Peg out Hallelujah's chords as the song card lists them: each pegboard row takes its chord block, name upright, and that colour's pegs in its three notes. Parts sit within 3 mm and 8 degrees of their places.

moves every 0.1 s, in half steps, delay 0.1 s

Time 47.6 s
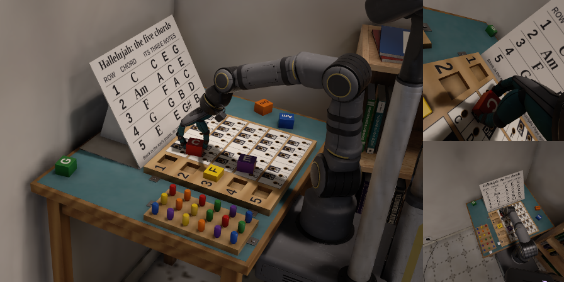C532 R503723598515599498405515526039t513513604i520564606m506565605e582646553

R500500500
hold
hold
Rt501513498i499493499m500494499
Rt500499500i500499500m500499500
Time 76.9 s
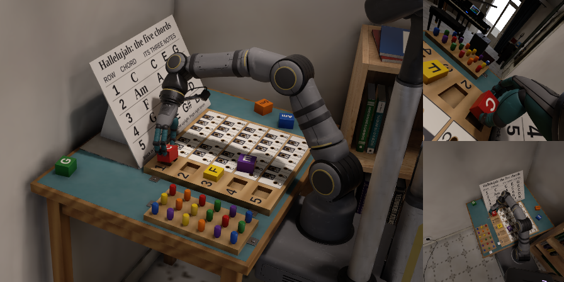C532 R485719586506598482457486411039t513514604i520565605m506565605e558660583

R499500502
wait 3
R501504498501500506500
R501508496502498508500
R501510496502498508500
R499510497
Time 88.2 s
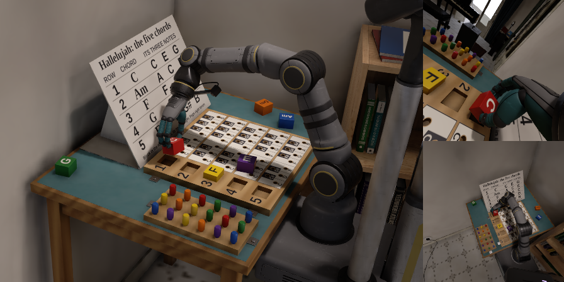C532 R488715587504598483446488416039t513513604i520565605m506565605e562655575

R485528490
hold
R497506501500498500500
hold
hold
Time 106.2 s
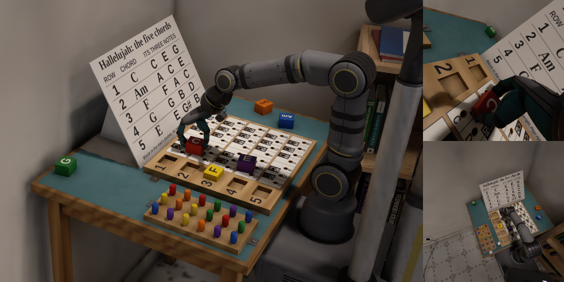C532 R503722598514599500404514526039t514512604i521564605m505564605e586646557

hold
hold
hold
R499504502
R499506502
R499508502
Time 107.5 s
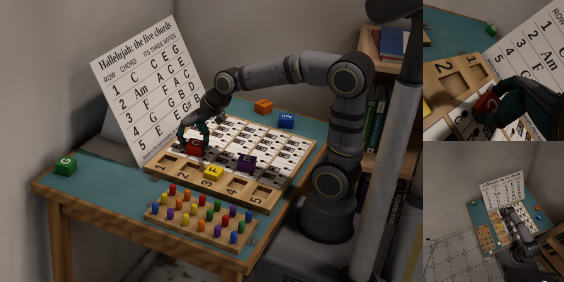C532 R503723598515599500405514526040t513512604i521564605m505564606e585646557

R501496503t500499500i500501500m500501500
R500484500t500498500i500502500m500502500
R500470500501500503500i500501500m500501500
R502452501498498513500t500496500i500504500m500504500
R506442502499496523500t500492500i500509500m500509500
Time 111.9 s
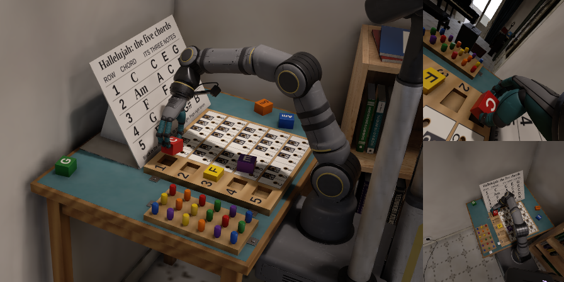C532 R487715587505598482450487414039t513514604i520565605m505565605e556657573

R485528490
hold
hold
hold
hold
hold
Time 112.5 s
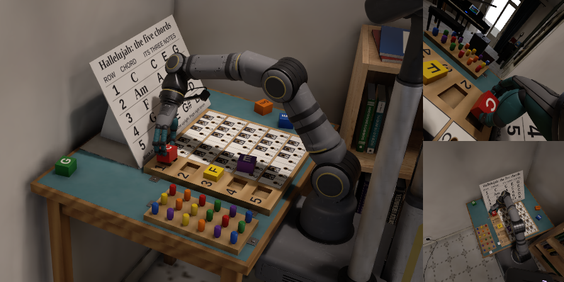C532 R485719586507598481457486411039t513514604i520565605m505565605e552660575

hold
R500504500
R499508497497500501500
R499512497
R500510500
R498508506
R496504509
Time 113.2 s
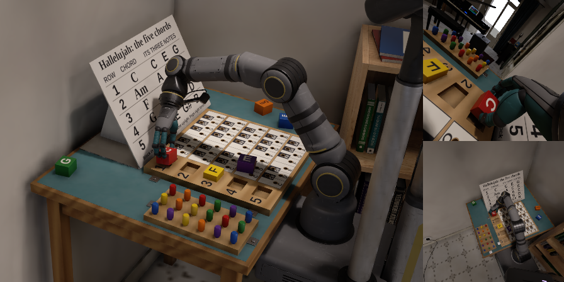C532 R485721585507598480457485411039t513514604i520565605m505565605e552660575

R496504509503500502500
R499502504509500504500
R501504498517500507500
R505506493522500510500
R504512491527500511500
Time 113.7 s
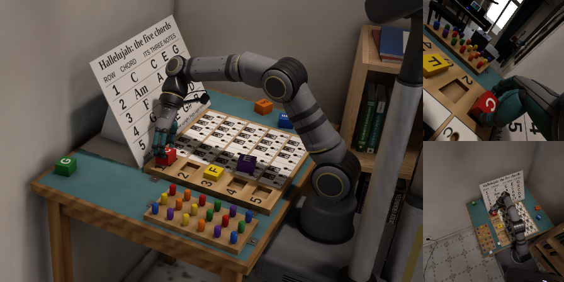C532 R484722586504599486457489410039t513514604i520565605m505565605e552660575

R504516491525500510500
R503518492518500505500
R502518494
R501516496t502518497i500493499m499493499
hold
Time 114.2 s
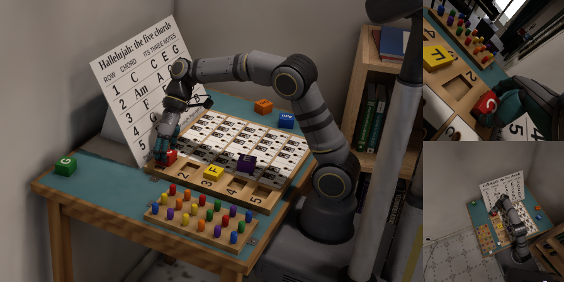C532 R485723585499600499457498410040t513512604i520564605m505564604e557656570

hold
hold
R498500499t502523495i499493499
R500490500500500500500t503528494i499491499m500492499
R500482500t503528493i499490498m500491498
R502480501i499489498m500490497
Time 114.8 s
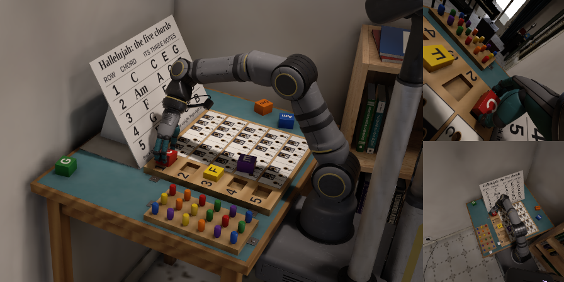C532 R485723585499600499457499410040t513512604i520565605m505564605e557655570

R501482503i499487498m500488497
Rt501524494
hold
hold
hold
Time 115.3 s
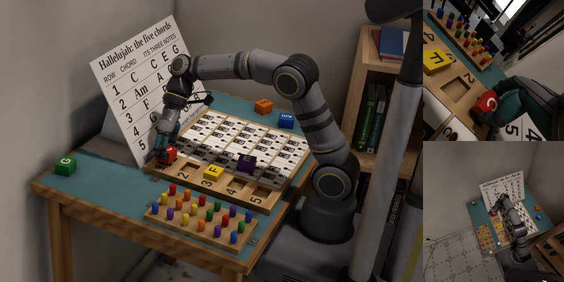C532 R485721585499600499457499410039t514514604i520566605m505566605e557655570

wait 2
R505480503500504500500
R512464508500512500500
R521460515503532499500
R529468522505554496500
R532480524508570496500
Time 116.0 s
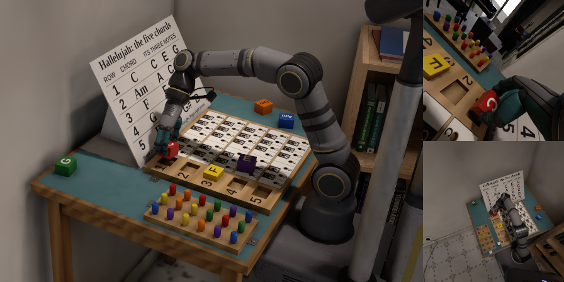C532 R487716587499600500449500414039t514514604i520566605m505566605e563652568

R532488524506578495500
R531492521506580495500
R530496520506580495500
R527498521506578492500
R527500521506578492500
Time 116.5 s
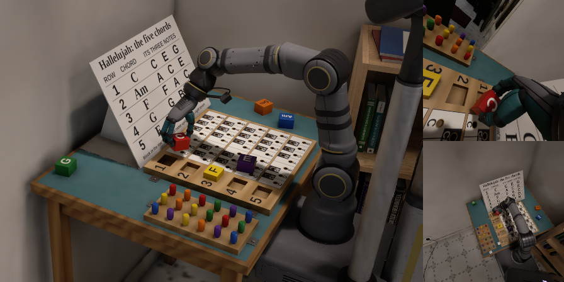C532 R494714591505600504412506453039t514514604i520566605m505566605e577647562

R526502522504578491500
R527504524503580492500
R531512526503580492500
R532520527503576492500
R527532521502556494500
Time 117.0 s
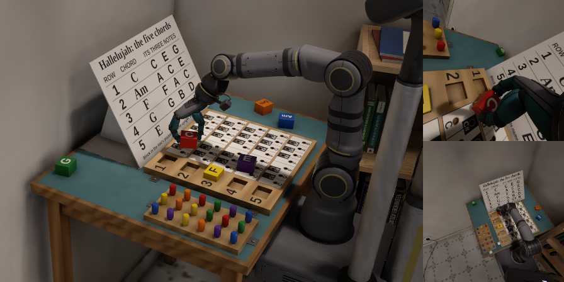C532 R499715595512599502401512502039t514514604i520566605m505566605e585646559

R519540515
R509534508
hold
hold
hold
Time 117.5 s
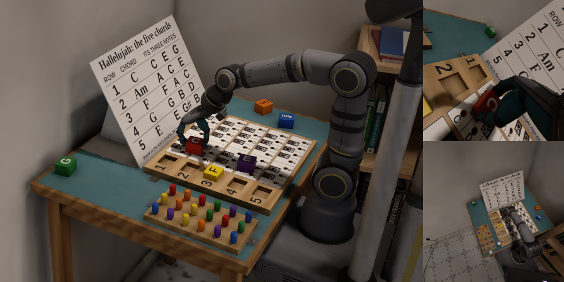C532 R503721598515599499404514526039t514514604i520566605m505566605e586646558

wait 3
R502504501
R502506501
R502508501
R499506502
hold
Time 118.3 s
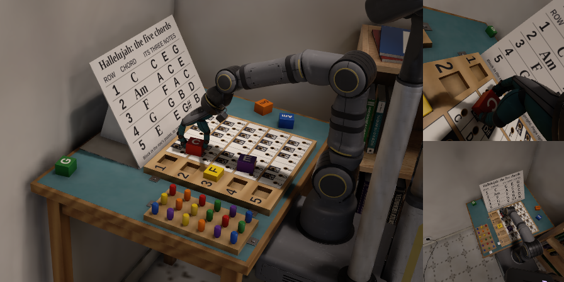C532 R503722598515599499404514526039t514514604i520566605m505566605e586646558

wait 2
Rt500513498i500493499m500493498
R500500500t501500500i500500501m500499500
R500498500t500499500i500501500m500501500
R500496500t500499500i500502500m500502500
R499486502t500499500i500502500m500502500
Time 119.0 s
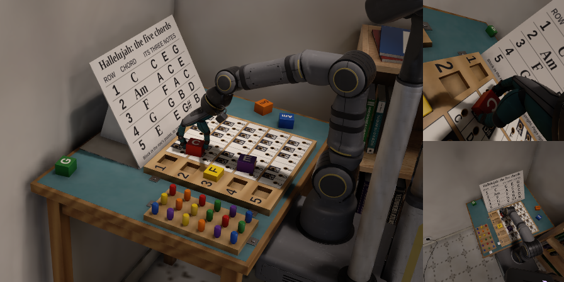C532 R503722598515599499404514526043t514512605i520568606m505567606e586646558

R499472502499502502500i500501500
R503454502501504513500t500493500i500506500m500506500
R506442502501506523500t499489500i500510500m500510500
R509450501502506526500t499491500i500508500m500508500
R506466502501504520500
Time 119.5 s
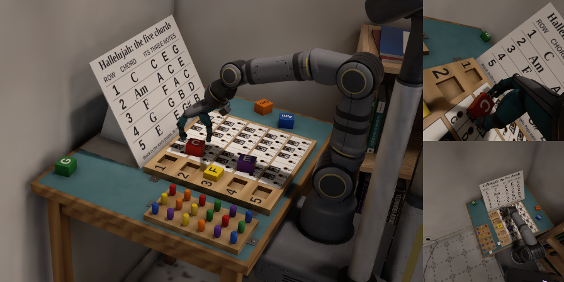C532 R504715598507600500404507528058t513504605i520576606m505575606e590646557

R502484501499502512500
hold
hold
hold
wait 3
R502518501500498500500
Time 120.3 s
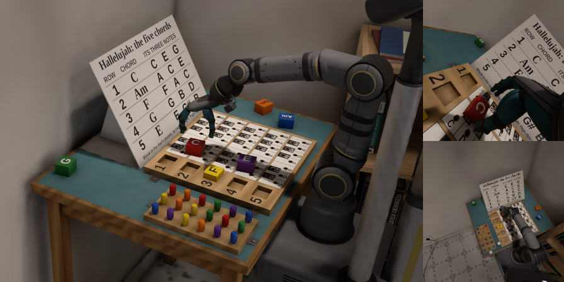C532 R504712598500600499404500529063t513501605i520578606m505577606e595646555

R503534499500496500500t500502500m500497500
R501546498t500505500i500497500m500495500
R501546498
R500536500t500505500m500495500
R500524500t500504500i500498500m500495500
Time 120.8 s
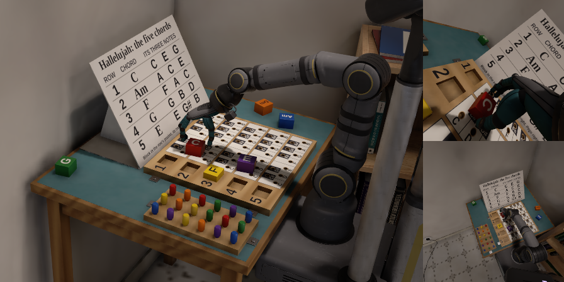C532 R504719598500600499404500527056t513505605i520575606m505573606e594646556

R499512502t500504500i500497500m500495500
Rt500504500m500495500
Rt500504500i500497500m500494500
Rt500504500i500497500m500494500
Rt500504500m500494500
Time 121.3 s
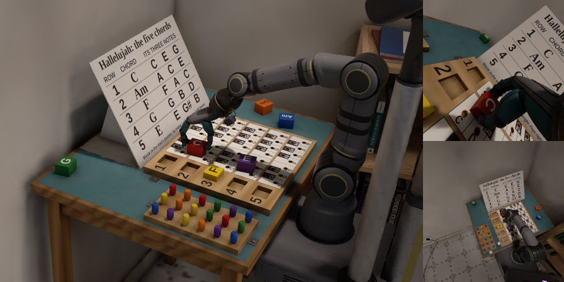C532 R504721598500600500404500527045t513511605i520572606m505565606e593646556

Rt500499500i500497500m500500499
R499494502i500497499m500500499
R499486502i500496500
R496470499500496500500i500495500
R492460494499488502500i500495500
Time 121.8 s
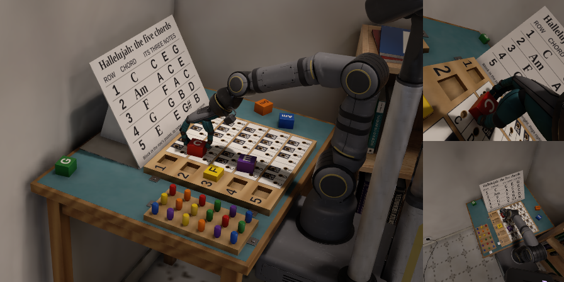C532 R504720598500600499404500527043t513509605i520566606m505565605e593646556

R481460489498468503500i500494500
R472470484495446507500i500494500
R467482480493430507500i500494500
R465488481492424509500i500494500
R466494482492422509500i500494500
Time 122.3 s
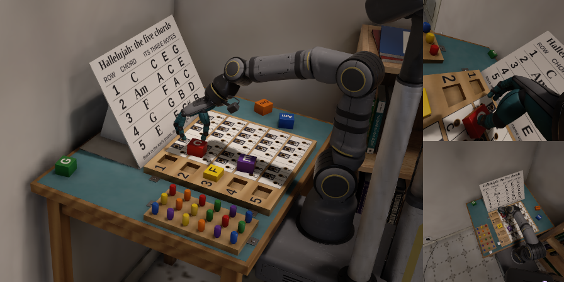C532 R500714595498600497400498498039t513510605i520558606m505564605e591646558

R466496482490422508500i500494500
R468498483488422507500i500494500
R468500483489422505500i500494500
R468502483488420504500i500494500
R466504482489420502500i500494500
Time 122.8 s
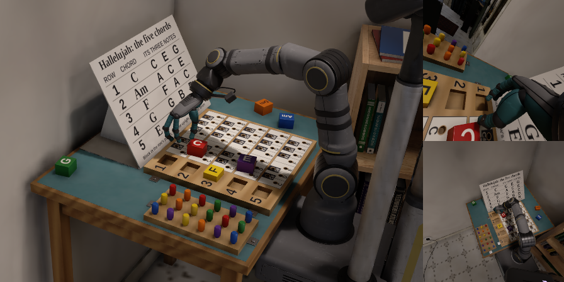C532 R492713590498599488419492442034t513510605i520548606m505564605e569649564

R465508481487420501500i500493499
R463514480488426499500t500506500i499497499m500498500
R467526480491442499500t500513499i498496498m500494499
R475534483494462498500t500506500i500499500m500495500
R485528490t500506500m500495500
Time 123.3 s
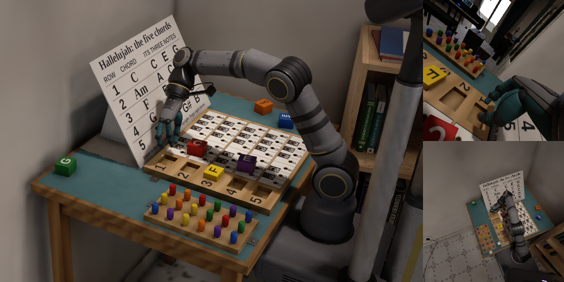C532 R486716587505598482452487413022t513517604i519542604m505561605e554657570

Rt500505500m500496501
Ri500499500m500496500
R500502500t500506500m500495500
Rt499505500m500495500
Rt499505500m500495500
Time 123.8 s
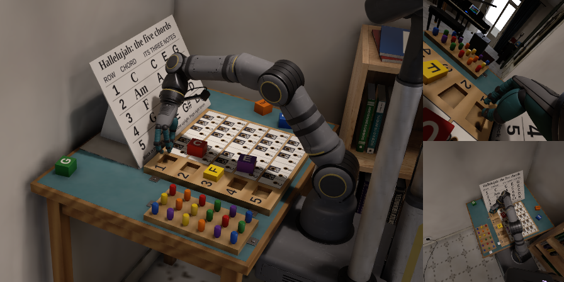C532 R485719586507598482457486411012t513524604i520542605m505554605e550660571

Rt500505500m500495500
Rt500505500m500495500
Rt500505500m500495500
Rt500505500m500495500
Rt500505500m500495500
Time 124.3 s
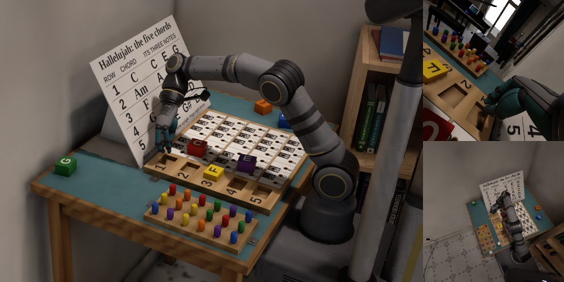C532 R485719586507598482457486411001t513531605i520541605m505547605e550660571

Rt500505500m500495500
R505494503500504500500t500495500i500509500m500506500
R515482510502514501500t500488500i501515501m500513500
R525476517504532501500t500483500i500517501m500518500
R531476521506550502500t500481500i500518500m500519500
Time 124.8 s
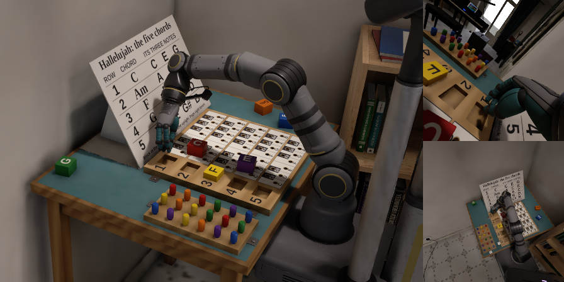C532 R487717587505598482451487414017t513524605i521554606m505555606e553658570

R533480523507564500500t500481500i499519500m500519500
R534484521509570501500t500483499i500518499m500517499
R533488520510574500500
R531490519511574498500
R528492519509574497500t500497500m500502500
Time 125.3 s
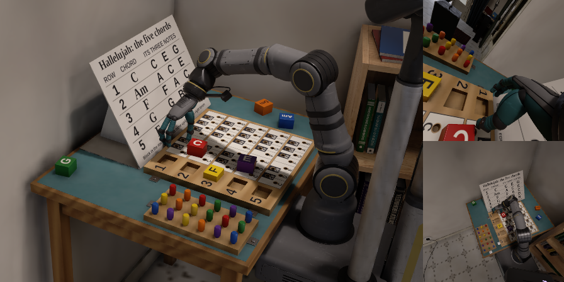C532 R493714591498599488416491446061t513503604i520576605m505577605e570649564

R528492519509574497500
R528492519509574497500
R528492519509574494500
R528492519509574494500
R530490520507574493500
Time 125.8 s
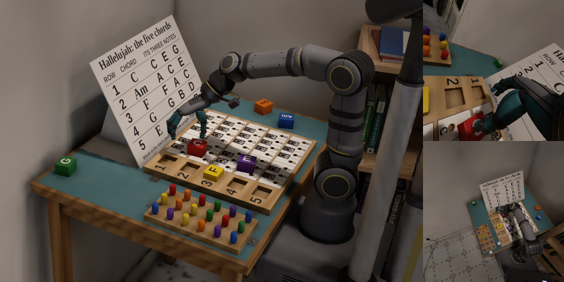C532 R498713594497600495401496489063t512501604i520577605m505577605e585646560

R530492520506568495500
R529494522506558495500
R522498517505542496500
R514500512502526497500
R505502506
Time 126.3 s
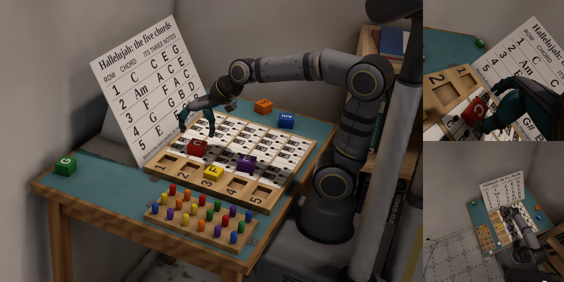C532 R504712598500600500405500532063t512501604i520577605m505577605e596646555

hold
hold
hold
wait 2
R503510495
R506522492
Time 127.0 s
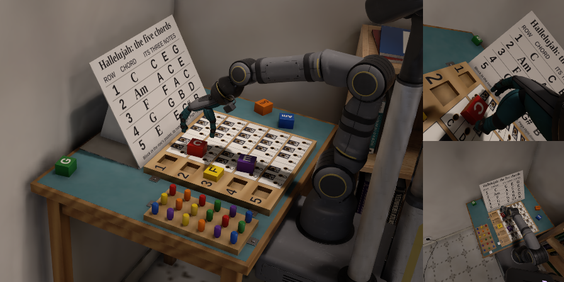C532 R505712599500600500406500533063t512501604i520577605m505577605e596646555

R506536492
R502542497t500503500i500497500m500497500
R501540498t500505500i500494500m500495500
R500532500t500505500m500495500
R500520500t500505500i500494500m500495500
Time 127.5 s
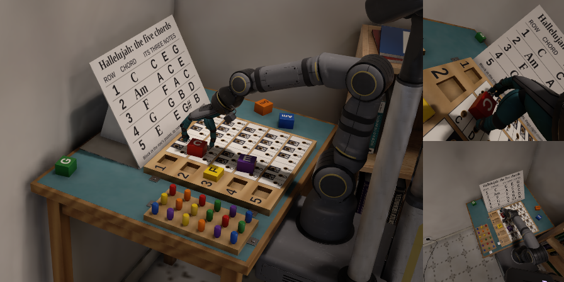C532 R505719597500600500406500533056t513504604i520573605m505574605e595646555

R499510502t500505500i500495500m500495500
Rt500505500i500495500m500495500
Rt500504500i500495500m500495500
Rt500504500i500495500m500495500
Rt500504500i500495500m500495500
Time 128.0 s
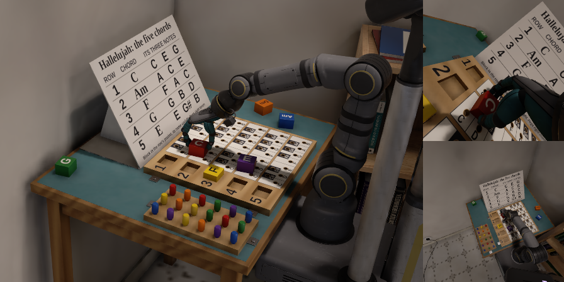C532 R505721597500600500406500533043t513511604i520566605m505567605e594646556

Rt500499500i499500500m500495500
Rt500504500i499499500m500499500
R500496500t501511499i499496499m500497499
R500488500t501518497i499492499m500495498
R496472499499494502500t501517497m500493498
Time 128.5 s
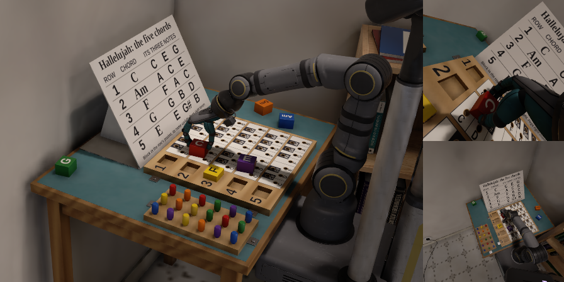C532 R505721597500600500406500533040t513512605i520564605m505565605e594646556

R489458495499486502500t501517497i499490499m500491498
R478460490498466503500
R470470484495444507500
R465482481493428507500
R464488482492422509500
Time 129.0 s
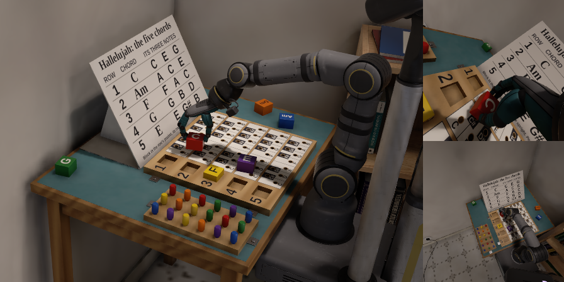C532 R502715595499600498401499514039t513513604i520564606m506564605e594646557

R464492482492420509500
R465496484492418509500
R467498485490418508500
R467500485489418505500
R467502485488418504500
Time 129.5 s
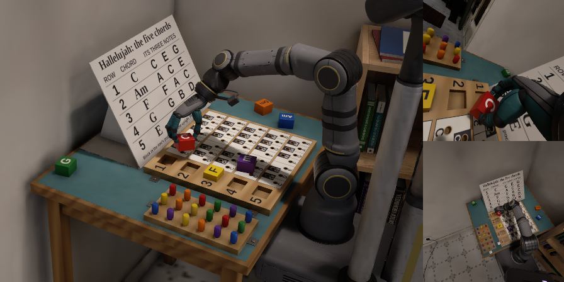C532 R494713591497599490412493454039t513513604i520564606m506564605e574647562

R464504482489418502500
R462508481487418501500
R461514479488422499500
R466526482489438498500
R472532484493460500500
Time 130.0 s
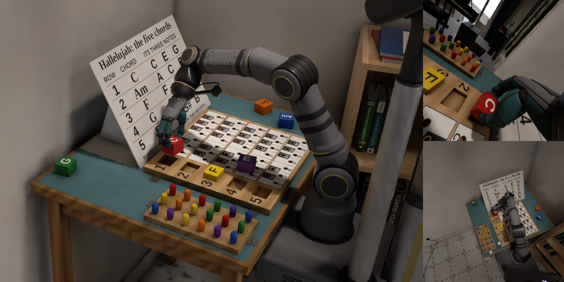C532 R488715587504598483446488417039t513513604i520564606m506564605e557655567

R484528492496480499500
hold
R498506499
hold
hold
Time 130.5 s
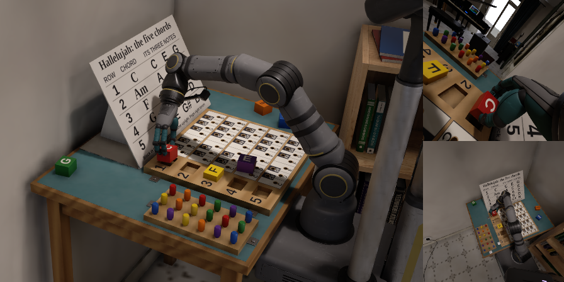C532 R485719586507598481457486411039t513513604i520564606m506564605e549661571

R500500500
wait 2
R498502499498502499500
R498506496495506497500
R498510496
R498510499e492506494
R497508505
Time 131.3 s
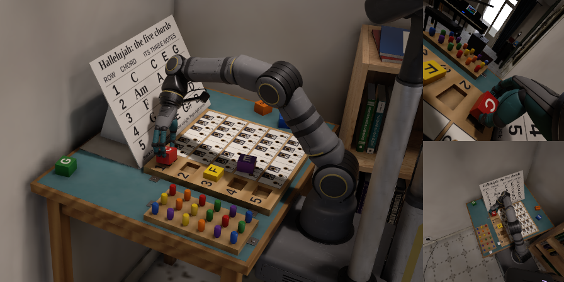C532 R485720585508598479454485412039t513513604i520564606m506564605e549661571

R496504509
R498502511504500501500
R499502504509500504500
R503504499517500507500
R505506493522500510500
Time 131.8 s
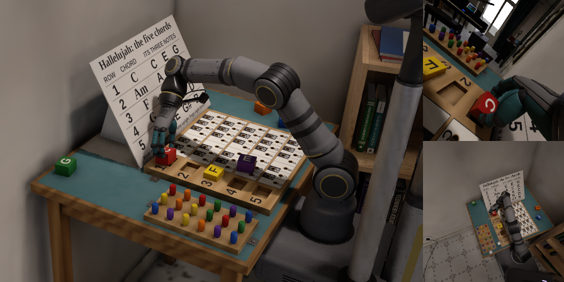C532 R484721586507598482454487412039t513513604i520564606m506564605e547662570

R504510491527500511500
R505516489525500510500
R503518492
R502520494509500501500
hold
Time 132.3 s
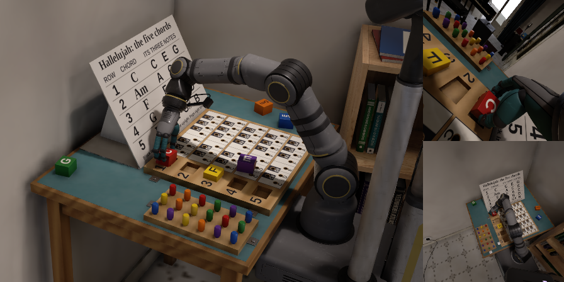C532 R485723585500600497455497411039t513511604i519563605m506563605e553657565

Rt501519497i500493498m499495499
R498510496
hold
R498508496
hold
